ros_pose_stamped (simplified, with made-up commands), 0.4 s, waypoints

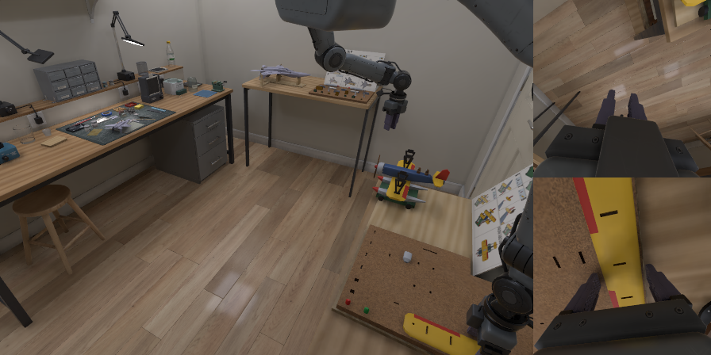R 62 -606 864, 0 1 -100, -81 -59 -1, 80. L 533 199 990, 0 0 -100, -100 -5 0, 26. Base. Camera -507 -730 1534, 35 76 -55, 91 -41 1
right_pose: {position: {x: 0.0619, y: -0.6063, z: 0.8638}, orientation: {x: -0.892, y: 0.452, z: 0.001, w: 0.003}}
right_gripper: {position: 0.0797}
left_pose: {position: {x: 0.5331, y: 0.1993, z: 0.9902}, orientation: {x: 0.723, y: -0.691, z: -0.001, w: 0.001}}
left_gripper: {position: 0.0258}
base: {forward: 0.0000, left: 0.0000, turn_left: 0.000}

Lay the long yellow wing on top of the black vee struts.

right_pose: {position: {x: 0.0619, y: -0.6063, z: 0.8606}, orientation: {x: -0.892, y: 0.452, z: 0.000, w: 0.002}}
left_pose: {position: {x: 0.5331, y: 0.1989, z: 0.9902}, orientation: {x: 0.723, y: -0.691, z: -0.001, w: 0.001}}
base: {forward: -0.0001, left: -0.0001, turn_left: 0.000}
